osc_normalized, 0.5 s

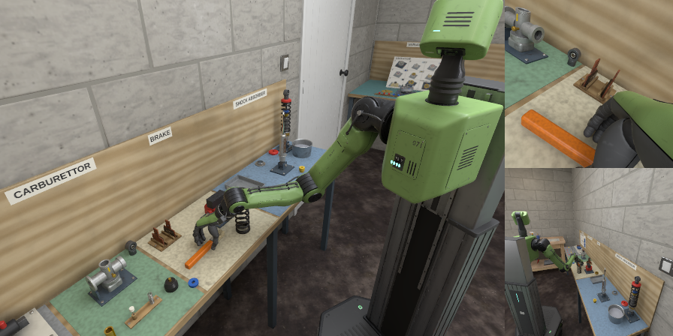R 570 -375 29, 15 12 -98, 61 -79 0, 42, tips 15 19 124, 21 75 125, 4 76 125, -12 77 122. Base. Camera 751 414 768, -38 -79 -48, -89 45 -3

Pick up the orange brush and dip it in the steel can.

[0.000, -0.001, -0.041, 0.000, 0.003, 0.010, 0.22, 0.000, 0.018, 0.001, 0.000, -0.030, 0.000, 0.000, -0.032, 0.000, 0.000, -0.028, 0.000, 0.000, 0.000, 0.000]
